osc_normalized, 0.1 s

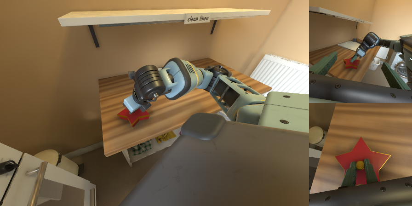R 475 -220 54, 51 2 -86, 2 -100 -1, 20. L 425 81 245, 4 -100 -7, -100 -4 -7, 110. Camera 191 -59 392, 50 -51 -70, -72 -70 0

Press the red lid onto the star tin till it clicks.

[-0.003, 0.004, -0.015, 0.000, 0.000, 0.000, 1.00, 0.000, 0.000, 0.000, 0.000, 0.000, 0.000, -1.00]
